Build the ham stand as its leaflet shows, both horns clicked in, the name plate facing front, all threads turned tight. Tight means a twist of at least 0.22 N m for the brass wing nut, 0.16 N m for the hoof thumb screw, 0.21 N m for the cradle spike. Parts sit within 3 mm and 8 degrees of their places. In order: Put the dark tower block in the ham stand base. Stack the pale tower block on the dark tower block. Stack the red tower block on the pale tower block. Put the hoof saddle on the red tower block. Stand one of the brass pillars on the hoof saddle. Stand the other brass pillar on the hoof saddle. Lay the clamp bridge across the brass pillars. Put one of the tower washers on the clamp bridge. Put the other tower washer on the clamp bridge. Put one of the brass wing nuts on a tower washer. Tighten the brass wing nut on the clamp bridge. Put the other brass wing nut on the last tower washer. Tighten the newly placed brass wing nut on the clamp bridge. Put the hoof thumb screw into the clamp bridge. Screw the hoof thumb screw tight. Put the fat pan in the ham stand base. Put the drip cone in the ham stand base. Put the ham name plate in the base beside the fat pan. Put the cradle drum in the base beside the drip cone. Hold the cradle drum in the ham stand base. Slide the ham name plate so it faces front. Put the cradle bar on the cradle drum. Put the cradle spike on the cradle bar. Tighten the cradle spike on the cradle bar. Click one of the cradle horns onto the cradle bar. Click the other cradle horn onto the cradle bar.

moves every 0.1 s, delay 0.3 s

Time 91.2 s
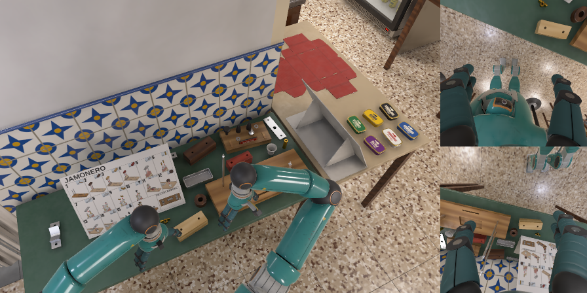C555 R514751363501600500425500433126t500425646i512574647m488574647e579728366 L451753332500600500576501566126t500575645i512426647m488426647e396713286

hold
R500497499 L500496500
R501489499501500500500e501488495 L501488499501500500500e502495500
R501479498e503476490 L501479498e503488499
R500473498501500501500e503466486 L501472497501500501500e505482496
R500473498501500501500e503462482 L500473498501500501500e505479494
R500475499e503459478 L500475499e504477492
R500479499e503459476 L500480500e504479491
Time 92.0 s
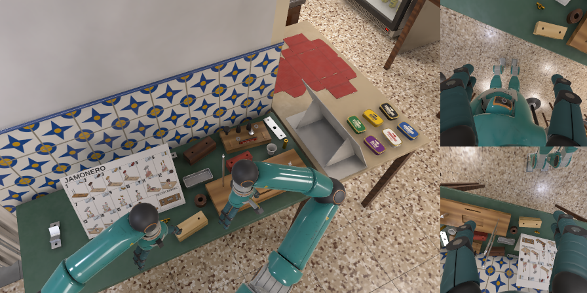C555 R514745362500600501425501433126t500425646i512574647m488574647e580723364 L452746332499600501576500566126t500575645i512426647m488426647e397710285

R500482499e501456473 L500482500e504481490
R500481500e497447465 L500481500e505481488
R500483502e491439458 L499485501e505483487
R499491504499500500500e483439460 L498494502499500499500e505489487
R498500505499500499500e483459476 L498502504498500499500e503499494
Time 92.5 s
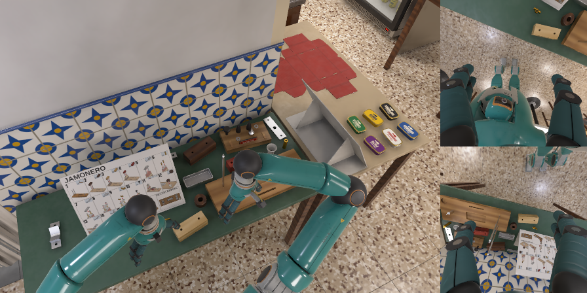C555 R515731362499600501426500433126t500425646i512574647m488574647e585694349 L452732332498600501576501566126t500575645i512426647m488426647e401697281

R498504504e491485493 L498505504
hold
L501496500
hold
hold
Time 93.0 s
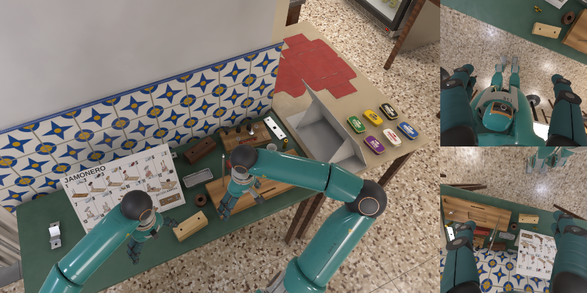C555 R514730363502600500425501433126t500425646i512574647m488574647e583676336 L451732333500600499576501566126t500575645i512426647m488426647e404695279

hold
R502499501500501501500
R504499500500502501500
R506498500500502501500e505503497
R507498500501502501500e505503495
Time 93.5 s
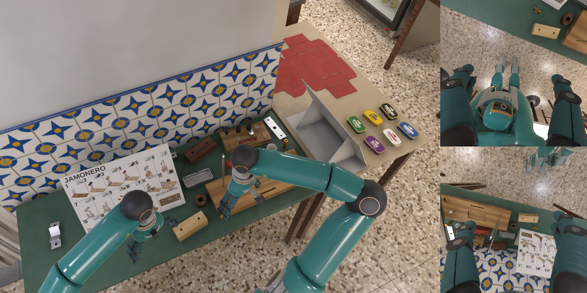C555 R514730363500600500425500434126t500425646i512574647m488574647e584677337 L451731332500600500576500565126t500575645i512426647m488426647e404695279

R508498500501503502500e508506496
R509498500500503502500e510508497
R509498500500503503500e510509497
R509500500500504503500
R509500500500503503500
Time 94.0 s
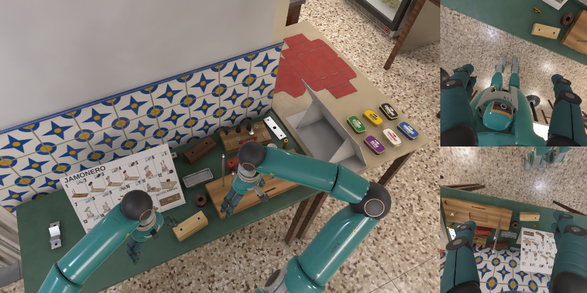C555 R517729364497600500422498437126t500425646i512574647m488574647e587679337 L451731332500600500576500565126t500575645i512426647m488426647e404695279

R509500500500503503500e511514499
R509501500499503503500e511515501
R507503500499502503500e510515504
R505503500499502503500e509516505
R503504500499501502500e508516508
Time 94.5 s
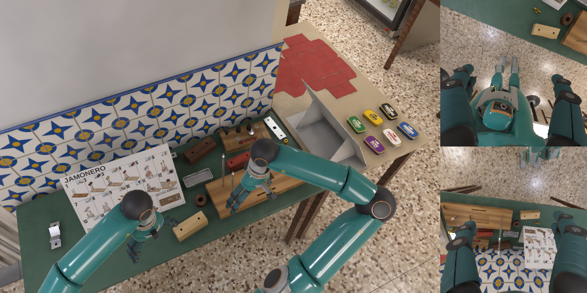C555 R521729366492600498419492442126t500425646i512574647m488574647e593686337 L451731332500600500576500565126t500575645i512426647m488426647e404695279

R501505501498500502500e506516510
R499503501499500502500e505515510
R497505501498499501500e503514513
R496503500499498500500e501512513
R495502500499498500500e500511515
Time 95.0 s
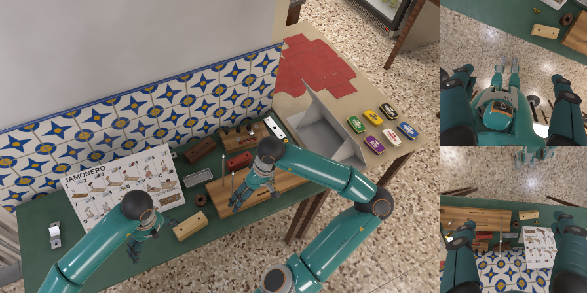C555 R523731366488599495418487444126t500425646i512574647m488574647e596694342 L451731332499600500576500565126t500575645i512426647m488426647e404695279

R493502500499497500500e498509516
R492501500499497498500
R491502500499497497500
R492500501500497497500
R492498500501497497500
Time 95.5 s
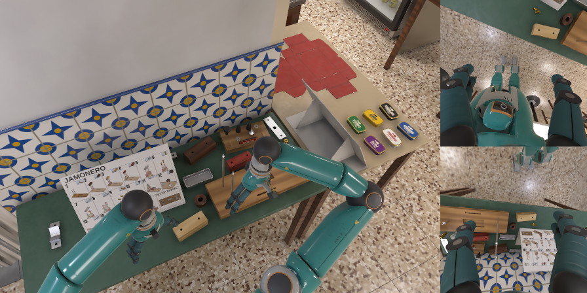C555 R520732365489599492421487440126t500425646i512574647m488574647e593701350 L451731332499600500576500565126t500575645i512426647m488426647e404695278

R493498499501497497500
R493498499501498497500e492496508
R494497500501498497500e493494507
R494496499502498496500e493494507
R495497499502498496500e493494507
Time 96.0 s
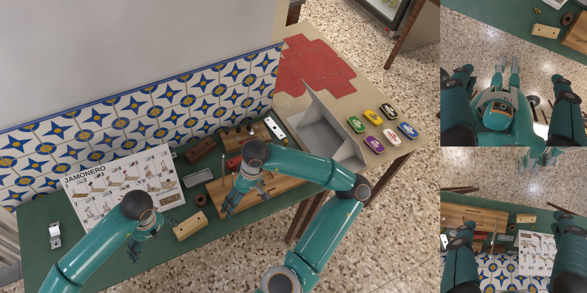C555 R516732364495600494423492436126t500425646i512574647m488574647e588701356 L451731332499600500576500565126t500575645i512426647m488426647e404695279

R496498500501499497500e495496505
R497498500501499498500e496497504
R498499500501499498500e497498503
R499498499e498497501
R499498499
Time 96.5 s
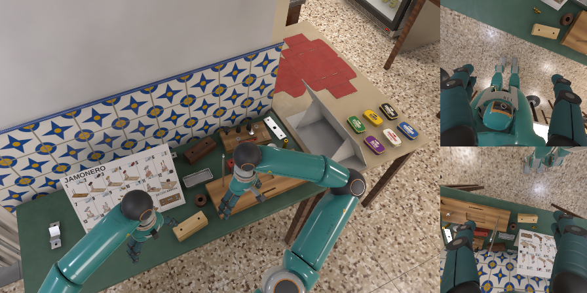C555 R514731363500600499425499434126t500425646i512574647m488574647e584698357 L451731332499600500576500565126t500575645i512426647m488426647e404695279

R500500500500500499500
hold
hold
R500499500
hold
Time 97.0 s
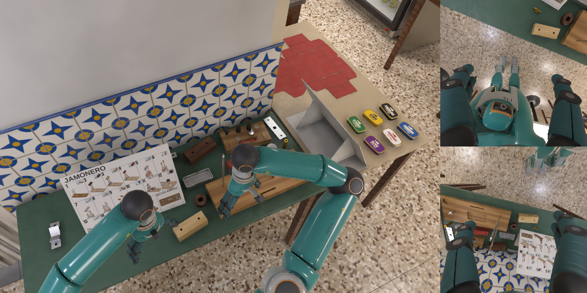C555 R513730363501600500425501433126t500425646i512574647m488574647e583698358 L451731332499600500576500565126t500575645i512426647m488426647e404695278

hold
L489502496500498500500e489496494
L477504492500496500500e476491486
L462505487500494500500e464487477
L452507483500491500500e457492472
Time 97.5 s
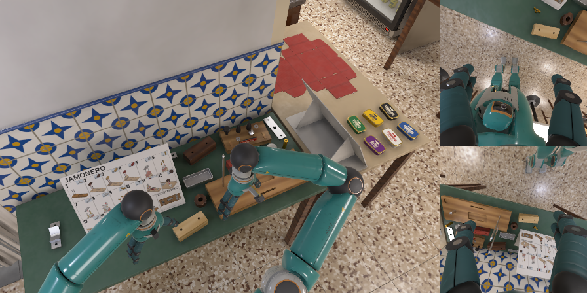C555 R514730363501600500425501433126t500425646i512574647m488574647e583698358 L450732331499600500575501566126t500575645i512426647m488426647e402694277

L446508481500488500500e453501469
L444509480499487500500e454506466
L443510480499486500500e456508463
L442509480499485500500e459509460
L443509480499485500500e464509458
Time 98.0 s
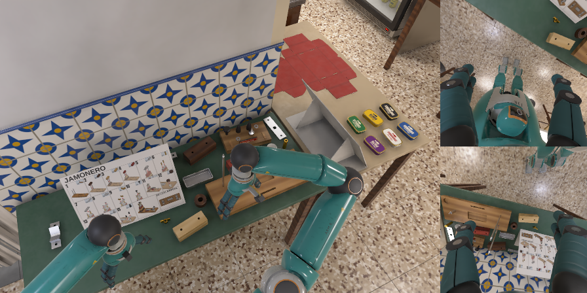C555 R513730363501600500425501433126t500425646i512574647m488574647e583698358 L431735317499600501564500577126t500575645i512426647m488426647e389691261

L442509480499485500500
L443509480500485501500
L443510479500484501500
L443509480500485501500
L443509480499487500500
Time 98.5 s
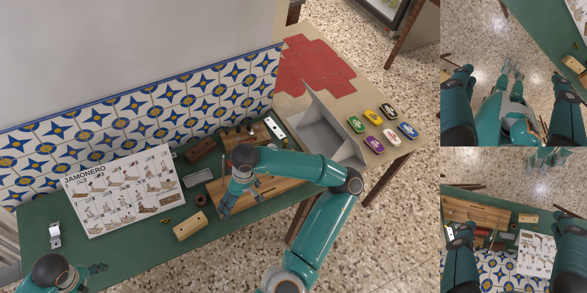C555 R513730363501600500425501433126t500425646i512574647m488574647e583698358 L405740297501600500540500592126t500575645i512426647m488426647e376696233

L446508481499489500500
L451508482500490501500
L463506486500493501500e497501473
L475504491500496501500
L487501496
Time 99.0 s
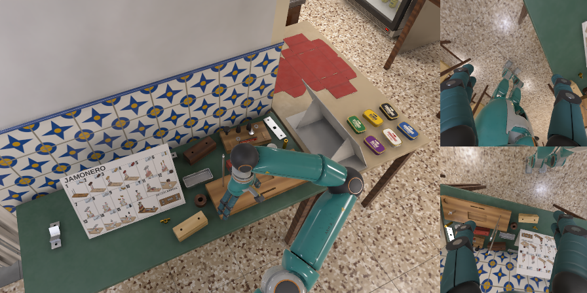C555 R513730363501600500425501433126t500425646i512574647m488574647e583698358 L378745276501600500515500599126t500575645i512426647m488426647e375702203

hold
hold
hold
B501499499
B505495496
B511490492
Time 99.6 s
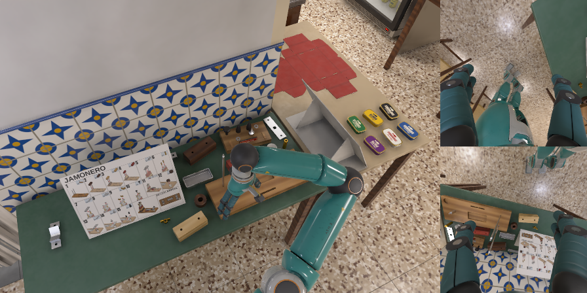C555 R513730363501600500425501433126t500425646i512574647m488574647e583698358 L372746272500600500511500599126t500575645i512426647m488426647e376702198

B517484488
B522479484
B526475480
B530471477
B534467474
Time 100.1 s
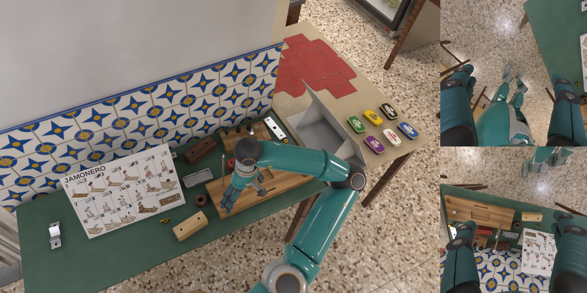C555 R517730370501600500424501435126t500425646i512574647m488574647e585698362 L373746282500600500514500599126t500575645i512426647m488426647e375702207

B537464472
B538463471
B538463470
B538462470
B538462470
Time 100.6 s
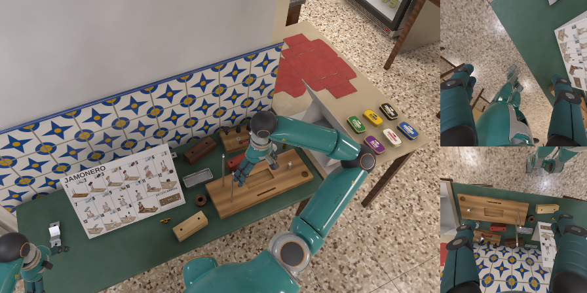C555 R531730395501600500417501444126t500425646i512574647m488574647e599698381 L379746323500600500524500597126t500575645i512426647m488426647e373702250

B537464472
B535467474
B531470476
B528473479
B523478482
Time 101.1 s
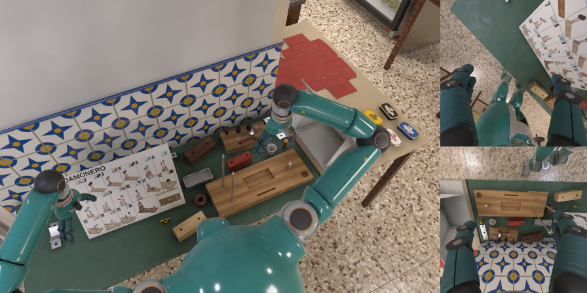C555 R547730417501600500412501452126t500425646i512574647m488574647e612698394 L389746361500600500534500594126t500575645i512426647m488426647e375702284

B519482486
B513487490
B508493494
hold
hold
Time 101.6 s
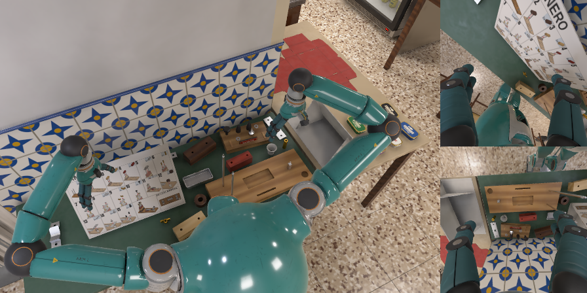C555 R559730432501600500409501458126t500425646i512574647m488574647e623698405 L397746386500600500540500592126t500575645i512426647m488426647e379702313

hold
hold
hold
hold
hold
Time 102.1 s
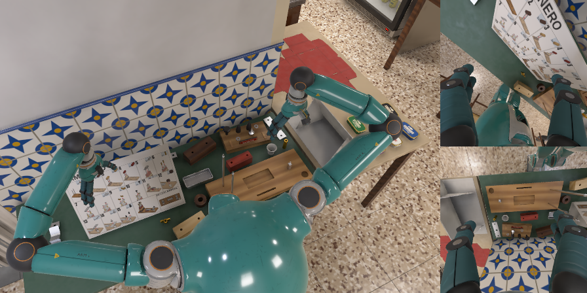C555 R560730432501600500409501459126t500425646i512574647m488574647e625698406 L398746387500600500541500591126t500575645i512426647m488426647e379702316

R492507503500497500500t500502500i500498500m500498500
R483515509500493499500t500511500i500489500m500489500
R472524515501488498500t500512500i500488500m500488500
R464530518502483498500t500511500i500489500m500489500
R460534520502478498500t500508499i500490499m500490499
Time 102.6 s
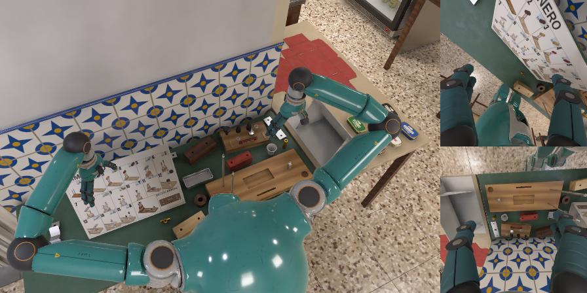C555 R558732433502600500410501456126t500426646i512572647m488572647e624698407 L398746387500600500541500591126t500575645i512426647m488426647e379702316

R458536521502475498500t500506500i500489500m500489500
R457537522503473498500t500505500i500489500m500489500
R457537522504472498500t500506500i500490500m500490500
R458537521504470499500t500507500i500496500m500496500e464511525
R458537521504469499500t500508500i500496500m500496500
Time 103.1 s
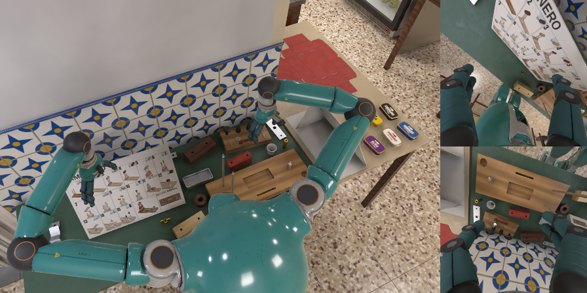C555 R538749443505600503432506427095t500442646i512554647m488554647e609699423 L398746388500600500541500591126t500575645i512426647m488426647e379702316

R458536522505469499500t500503500i500499500m500499500
R458537522505469500500t500503500i500493500m500493500
R458536522505469500500t500500499i500498500m500498500
R458537523505469501500t500504500
R458536522505471501500t500510500i500494500m500494500
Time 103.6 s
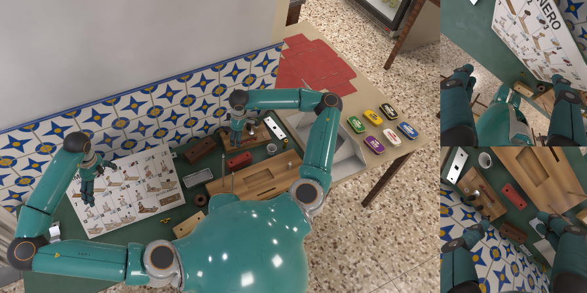C555 R515769454504599512482513402080t500450646i512547647m488547647e589707436 L398746388500600500541500591126t500575645i512426647m488426647e379702316

R458536522504472501500t500503500i500501500m500501500
R458537523504474502500
R460538523504476502500
R464537520503479502500
R470535517503483502500
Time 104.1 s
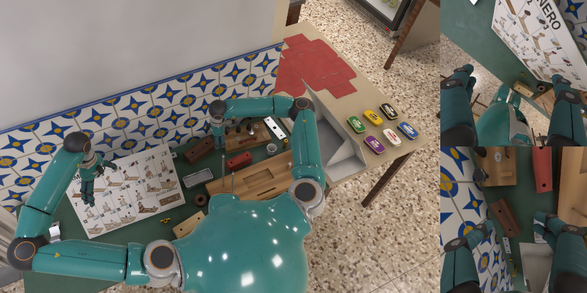C555 R492789465494598518535519408069t500456646i512542647m488542647e570719443 L398746388500600500541500591126t500575645i512426647m488426647e379702316

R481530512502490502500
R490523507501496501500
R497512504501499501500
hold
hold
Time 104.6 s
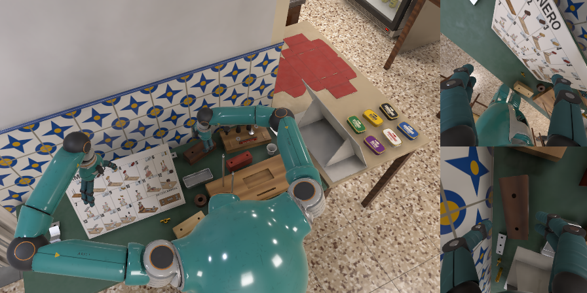C555 R475809473486597518560523423073t500454645i512544647m488544647e554734443 L398746388500600500541500591126t500575645i512426647m488426647e379702316

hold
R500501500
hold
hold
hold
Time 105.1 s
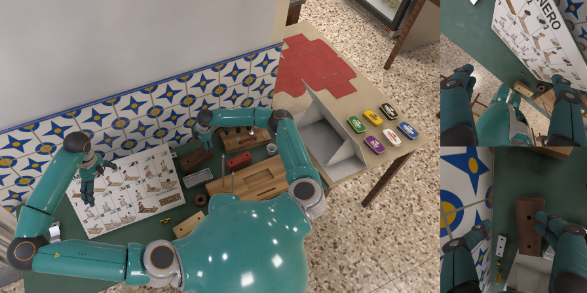C555 R475810473485597519560524424073t500454645i512544647m488544647e554735443 L398746388500600500541500591126t500575645i512426647m488426647e379702316

R497497492500499500500e498494500
R493495484
R489494477500498500500
R487498473500497499500
R490504479
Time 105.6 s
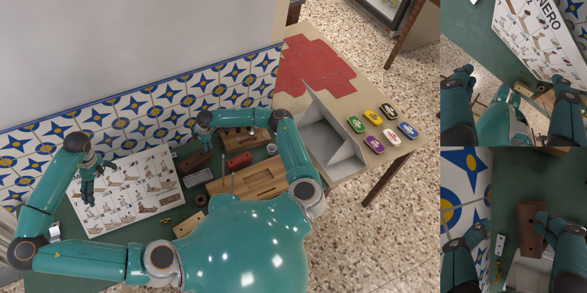C555 R474809471485597519560524424073t500454645i512544647m488544647e554734443 L398746388500600500541500591126t500575645i512426647m488426647e379702316

R494509487
R498507495
hold
R500500500
hold
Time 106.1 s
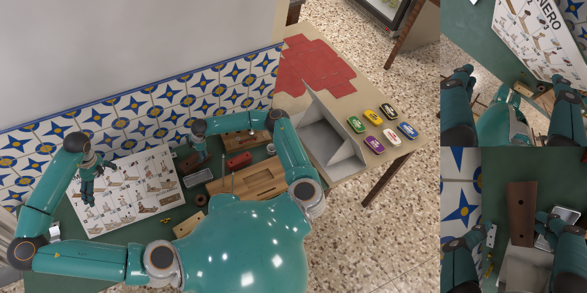C555 R470810461485597519563524426073t500454645i512544647m488544647e551733442 L398746388500600500541500591126t500575645i512426647m488426647e379702316

hold
R500508499
R500516498500499501500
R500523497
R500525499500499500500
R500523499
R499517500
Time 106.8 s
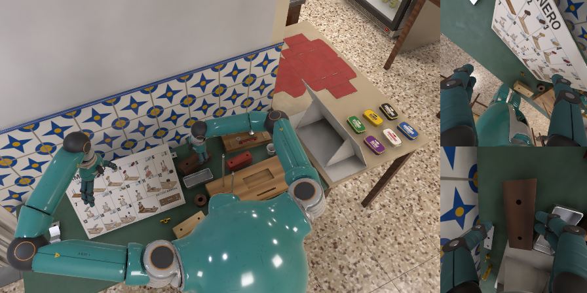C555 R470815460484597518563524426073t500454645i512544647m488544647e550737442 L398746388500600500541500591126t500575645i512426647m488426647e379702316

R500509500
hold
R500500500
Rt500504500i500496500m500496500
Rt500512500i500488500m500488500
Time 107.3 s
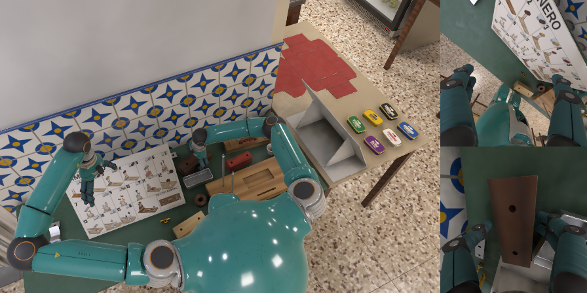C555 R470824460485597518564524427073t500454645i512544647m488544647e549742441 L398746388500600500541500591126t500575645i512426647m488426647e379702316

Rt500512500
Rt500503500i500498500m500498500
Rt500503499i500498499m500498499
Rt500514497i500490498m500490498
Rt500524494i500482496m500482496
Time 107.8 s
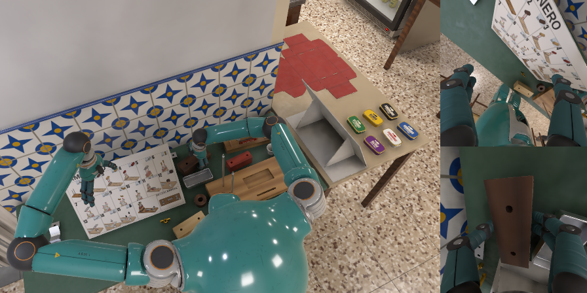C555 R470824460485597518564524427057t500463645i512537646m488537646e549742441 L398746388500600500541500591126t500575645i512426647m488426647e379702316

Rm500482497
Rt500526493i500477495m500477495
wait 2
R500488500
R500473500
R499456500
R500446499
R500439499
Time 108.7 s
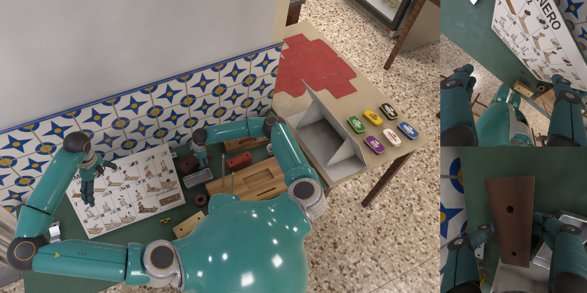C555 R470823459485597518564523426054t500465645i512536646m488536646e549741441 L398746388500600500541500591126t500575645i512426647m488426647e379702316

R500438499
R501437498499498500500e505464499
R502438495499494500500
R508445481499485500500
R516456466499476500500
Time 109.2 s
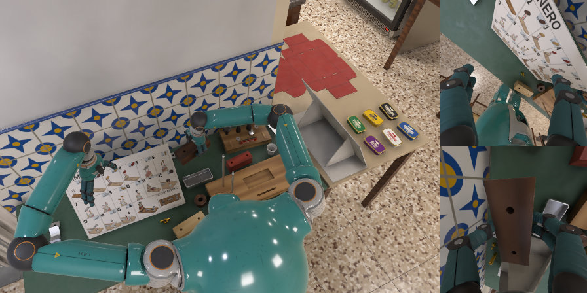C555 R470794460484597518564524427054t500465645i512536646m488536646e553726443 L398746388500600500541500591126t500575645i512426647m488426647e379702316

R522466457500470499500
R523471453500466499500
R522474452499465499500
R522475452499464499500
R523475451499464499500
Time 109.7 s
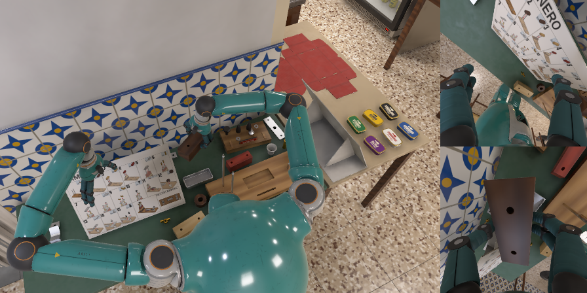C555 R476768447480597512584523451054t500465645i512536646m488536646e563711442 L398746388500600500541500591126t500575645i512426647m488426647e379702316

R522475451499465499500e513488495
R522475452499469498500
R520478456500474499500
R515488467499483499500
R510498478499491499500
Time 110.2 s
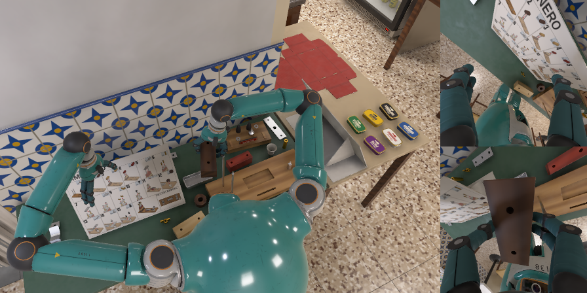C555 R488754421478598498597522512054t500465645i512536646m488536646e573706440 L398746388500600500541500591126t500575645i512426647m488426647e379702316

R504502489499496500500
R501501496
hold
hold
hold
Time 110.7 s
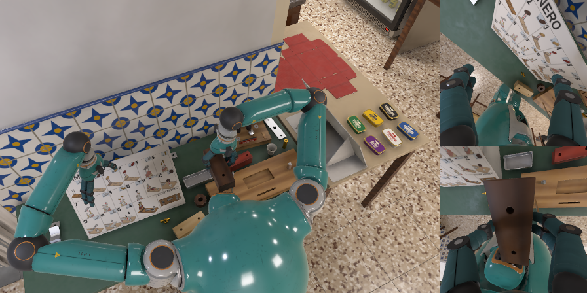C555 R496749406481598492590521538054t500465645i512536646m488536646e575703439 L398746388500600500541500591126t500575645i512426647m488426647e379702316

R505501508499499499500
R511502515498499500500
R515503520497498500500
R516502521497497500500
R514502519498498500500
R511502515499499500500
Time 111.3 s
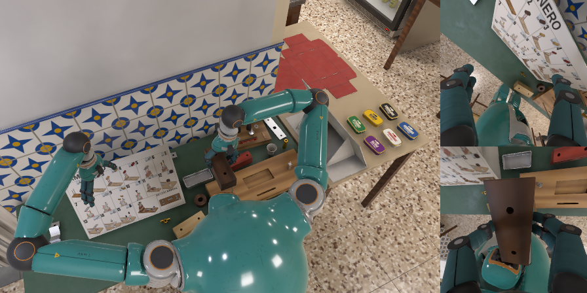C555 R499749410481598489590522539054t500465645i512536646m488536646e581706438 L398746388500600500541500591126t500575645i512426647m488426647e379702316

R506504509
R502506503
R500507500
R500508500e501501500
R500509500e501501500
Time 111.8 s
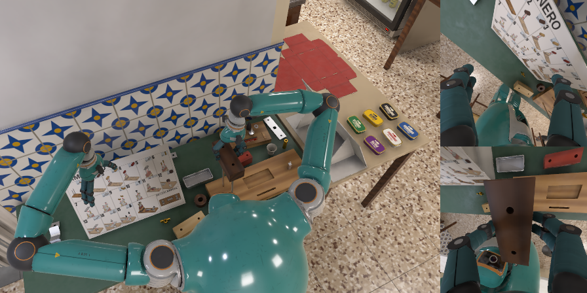C555 R504751417482597486588523541054t500465645i512536646m488536646e588709437 L398746388500600500541500591126t500575645i512426647m488426647e379702316

R500509500e500503501
R500505500e500502500
hold
R499502501
hold
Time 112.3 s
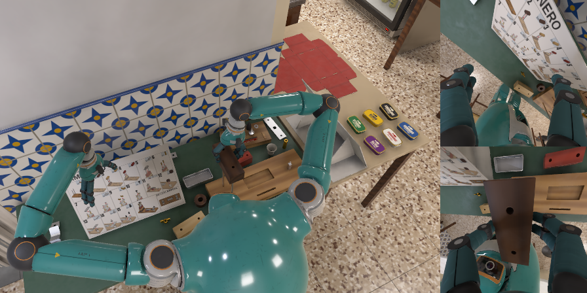C555 R504756417482597486588522541054t500465645i512536646m488536646e588710438 L398746388500600500541500591126t500575645i512426647m488426647e379702316

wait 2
R500501501
R501501501
hold
R501501500
R500499499
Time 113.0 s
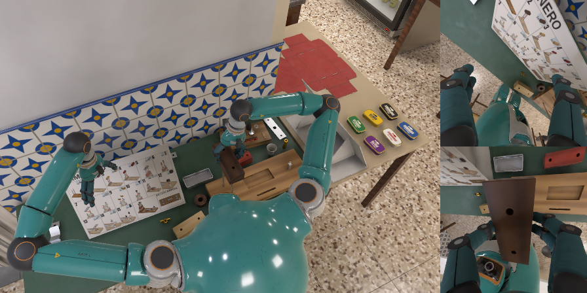C555 R505756417482597486588522541054t500465645i512536646m488536646e588710438 L398746388500600500541500591126t500575645i512426647m488426647e379702317

R500499499
hold
hold
R500500501
hold
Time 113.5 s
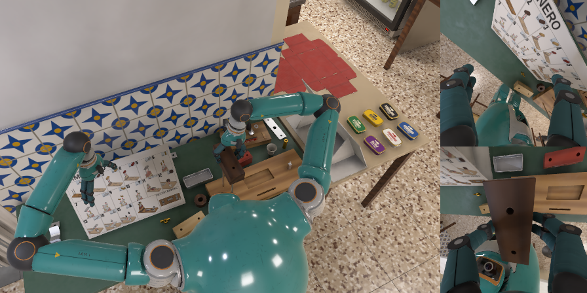C555 R505756417482597486588522541054t500465645i512536646m488536646e589710438 L398746388500600500541500591126t500575645i512426647m488426647e379702316

hold
R500510500
R500523500
R500536500
R500542500
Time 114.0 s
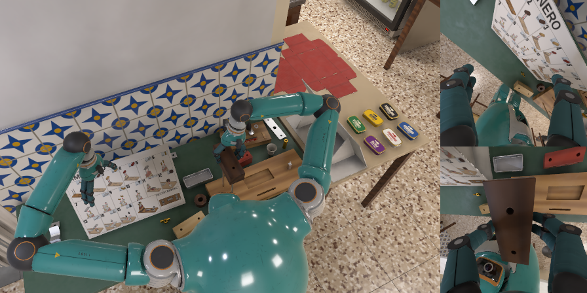C555 R505757417482597486588523541054t500465645i512536646m488536646e589710438 L398746388500600500541500591126t500575645i512426647m488426647e379702316

R500546500
R501547501
R501547501500500500500e500522502
R501547501e499522502
R501546501e498525501
